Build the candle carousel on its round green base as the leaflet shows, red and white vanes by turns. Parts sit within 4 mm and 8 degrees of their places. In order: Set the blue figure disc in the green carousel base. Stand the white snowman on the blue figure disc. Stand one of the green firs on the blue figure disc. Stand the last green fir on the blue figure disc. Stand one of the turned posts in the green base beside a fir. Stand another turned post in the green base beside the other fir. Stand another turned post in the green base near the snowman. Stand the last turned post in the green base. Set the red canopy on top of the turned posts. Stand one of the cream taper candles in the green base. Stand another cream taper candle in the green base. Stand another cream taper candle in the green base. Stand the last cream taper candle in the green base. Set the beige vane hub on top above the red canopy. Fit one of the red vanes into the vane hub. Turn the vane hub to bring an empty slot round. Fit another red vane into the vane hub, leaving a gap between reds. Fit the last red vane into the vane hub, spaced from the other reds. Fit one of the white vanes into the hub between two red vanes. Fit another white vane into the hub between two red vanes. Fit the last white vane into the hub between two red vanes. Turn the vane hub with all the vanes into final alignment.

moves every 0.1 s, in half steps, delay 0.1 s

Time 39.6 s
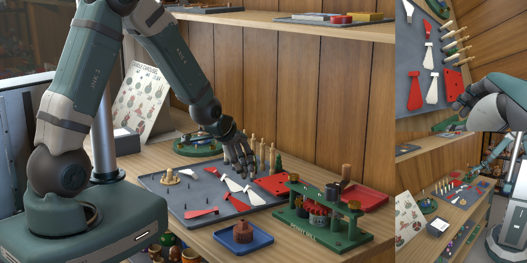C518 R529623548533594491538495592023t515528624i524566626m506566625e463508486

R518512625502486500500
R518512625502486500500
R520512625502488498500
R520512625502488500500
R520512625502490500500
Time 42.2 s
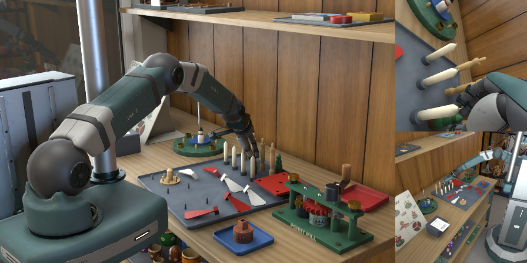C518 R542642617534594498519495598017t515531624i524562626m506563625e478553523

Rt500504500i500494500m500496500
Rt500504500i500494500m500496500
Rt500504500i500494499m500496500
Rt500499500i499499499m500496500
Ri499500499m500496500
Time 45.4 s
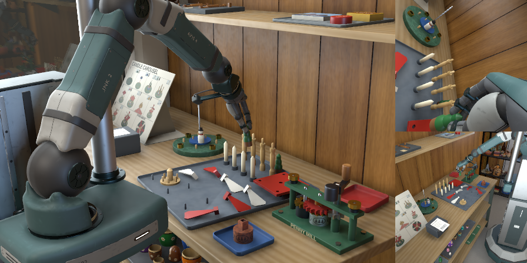C518 R530604578533594496528494596007t514534624i524556626m507556624e461510491

R478460377500514502500
R486460377498516502500
R500458376498518502500
R514458376498522502500
R532458379498526502500
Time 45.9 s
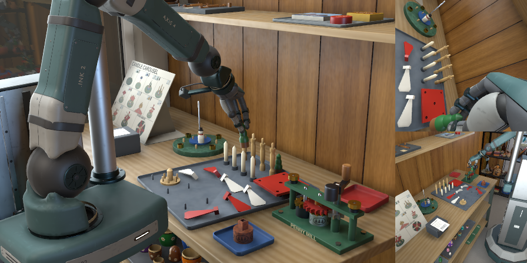C518 R527593547531595492541494591007t514534624i524556626m507556624e447500470

R549460384498528502500
R563464389498530502500
R571466390498530502500
R577472389500530500500
R579484387500532500500
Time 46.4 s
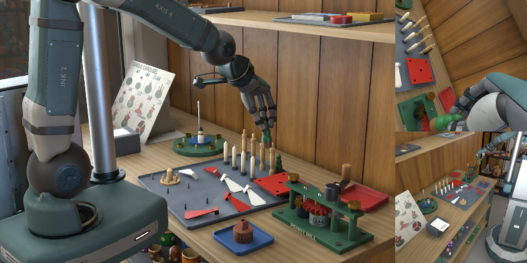C518 R541584519527595485563494577007t514534624i524556626m507556624e442498462

R579502385500532500500
R577522389500530500500t503510497m499497499
R570550400500526500500
R557578415498522500500
R541600436498514500500
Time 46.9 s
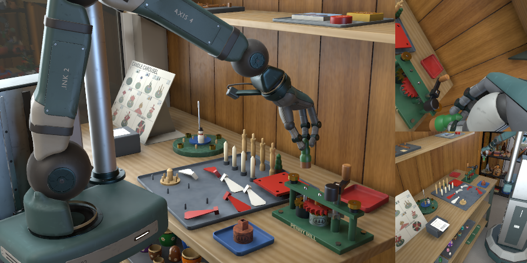C518 R558592494522596480580495560007t515534624i524556626m506556625e452500462

R527608458500510500500
R514590477
R507560489
R502528494t503509498m500498499
Rt503507498i499494497m500499499
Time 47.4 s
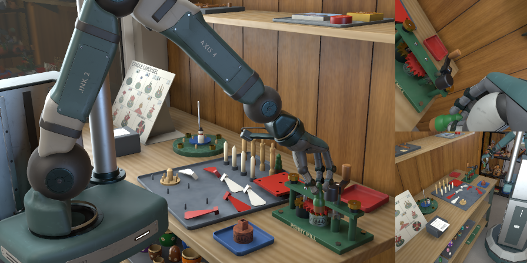C518 R562611489521595479583495556007t515534624i524556626m506556625e465504464

hold
R500500500i499494498m500499500
R500500498500500500500
B500500490
B500500472
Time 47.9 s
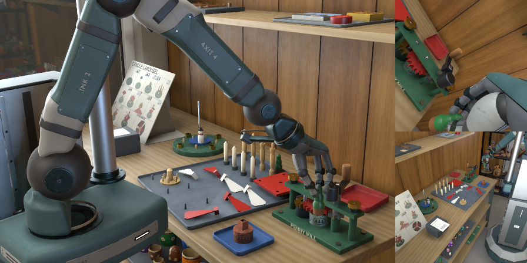C518 R562612487521595478583495556007t515534624i524557626m506557625e465504464

B500500453
R500500498 B500500444
R500500498 B500500445
B500500455
B500500473
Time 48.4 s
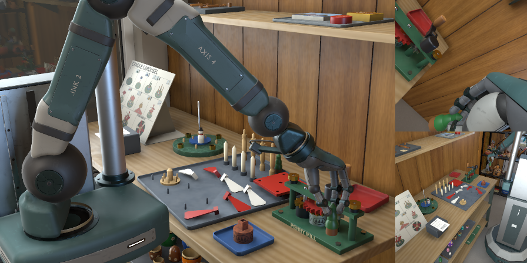C518 R564612462516595475592495540007t515534624i524557626m506557625e464504457

hold
R501498504
R501498502
hold
hold
